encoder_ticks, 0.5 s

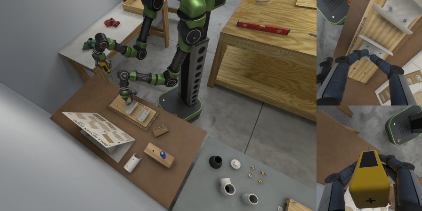R joints -13 28 114 -23 -107 -158, 587 -150 1093, -1 0 -100, -92 39 1, 35, tips 0 -26 144, 12 26 146, -12 27 146. L joints -17 15 107 -39 -102 -125, 550 150 955, 0 1 -100, 60 80 1, 42, tips 0 10 146, 12 -10 147, -12 -89 139. Torso joints 642. Base. Camera 565 839 1907, -16 -49 -86, -87 49 -11
1904,2370,3343,1786,831,248,35,0,-26,144,12,26,146,-12,27,146,1857,2216,3266,1609,883,621,42,0,10,146,12,-10,147,-12,-89,139,642,0,0,2048

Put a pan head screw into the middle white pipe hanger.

1904,2371,3344,1787,829,247,20,0,6,131,12,-4,132,-12,0,137,1850,2195,3219,1618,935,670,40,0,9,146,12,-8,147,-12,-89,139,642,0,0,2048
